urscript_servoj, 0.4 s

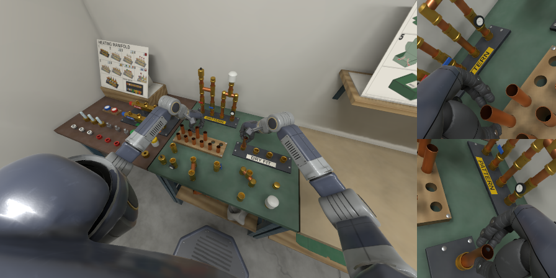R joints 12 57 -60 66 52 -64 -3, 594 21 894, -4 1 -100, 71 70 -2, 14, tips 15 32 124, 24 59 125, 6 62 125, -10 43 56, -22 42 51. L joints 58 51 -65 84 53 -68 -11, 567 282 896, 0 0 -100, -93 38 0, 31, tips 15 -24 125, 24 -70 126, 7 -70 125, -10 -40 66, -22 -39 60. Torso joints 589. Base. Head 22 51. Camera 105 30 1445, 59 24 -78, 37 -93 0
servoj([0.2098, 1.0020, -1.0456, 1.1573, 0.9019, -1.1138, -0.0561]) # right
rq_move(219) # right
set_thumb([0.015, 0.032, 0.124]) # right
set_index([0.024, 0.059, 0.125]) # right
set_middle([0.006, 0.062, 0.125]) # right
set_ring([-0.010, 0.043, 0.056]) # right
set_little([-0.022, 0.042, 0.051]) # right
servoj([1.0037, 0.8838, -1.1364, 1.4724, 0.9299, -1.1937, -0.1897]) # left
rq_move(173) # left
set_thumb([0.015, -0.024, 0.125]) # left
set_index([0.024, -0.070, 0.126]) # left
set_middle([0.007, -0.070, 0.125]) # left
set_ring([-0.010, -0.040, 0.066]) # left
set_little([-0.022, -0.039, 0.060]) # left
set_torso([0.589])
set_base([0.000, 0.000, 0.0000])
set_head([0.3809, 0.8842])

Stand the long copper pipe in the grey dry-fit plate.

servoj([0.2095, 0.9934, -1.0469, 1.1475, 0.8993, -1.1027, -0.0648]) # right
rq_move(255) # right
set_thumb([0.015, 0.047, 0.119]) # right
set_index([0.023, 0.055, 0.123]) # right
set_middle([0.006, 0.052, 0.121]) # right
set_ring([-0.010, 0.042, 0.056]) # right
set_little([-0.021, 0.042, 0.051]) # right
servoj([1.0026, 0.8843, -1.1359, 1.4708, 0.9301, -1.1932, -0.1894]) # left
rq_move(174) # left
set_index([0.024, -0.070, 0.125]) # left
set_little([-0.021, -0.039, 0.060]) # left
set_base([0.000, 0.000, -0.0002])
